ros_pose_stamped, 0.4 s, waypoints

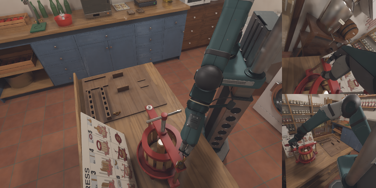R 253 616 269, 2 5 -100, 31 95 6, 19, tips 15 22 124, 16 69 125, 7 43 74. Base. Camera 331 876 774, 18 -68 -71, -98 -21 -5
pose: {position: {x: 0.2529, y: 0.6157, z: 0.2694}, orientation: {x: 0.159, y: 0.987, z: 0.027, w: 0.008}}
gripper: {position: 0.0192}
thumb: {thumb_x: 0.0151, thumb_y: 0.0220, thumb_z: 0.1243}
index: {index_x: 0.0160, index_y: 0.0694, index_z: 0.1250}
middle: {middle_x: 0.0066, middle_y: 0.0431, middle_z: 0.0743}
base: {forward: 0.0000, left: 0.0000, turn_left: 0.000}

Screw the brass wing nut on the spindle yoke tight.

pose: {position: {x: 0.2616, y: 0.6405, z: 0.2780}, orientation: {x: 0.063, y: 0.995, z: 0.017, w: 0.079}}
gripper: {position: 0.0062}
thumb: {thumb_x: 0.0157, thumb_y: 0.0319, thumb_z: 0.1232}
index: {index_x: 0.0156, index_y: 0.0613, index_z: 0.1242}
middle: {middle_x: 0.0062, middle_y: 0.0432, middle_z: 0.0728}
